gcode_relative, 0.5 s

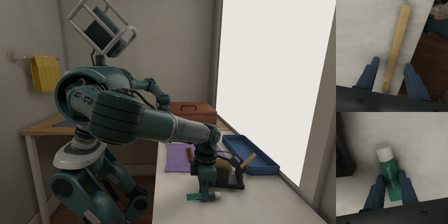R 430 -291 13, 0 1 -100, -4 -100 -1, 24. L 291 235 18, 0 -1 -100, -100 -6 0, 44. Base. Camera 315 -799 415, 0 97 -24, 100 0 0

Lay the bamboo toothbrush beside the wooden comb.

T1 G91 G1 X0.0 Y0.0 Z0.0 A0.0 B0.0 C0.0 S20.1
T2 G91 G1 X-0.3 Y0.3 Z-4.7 A0.0 B0.0 C0.0 S35.6
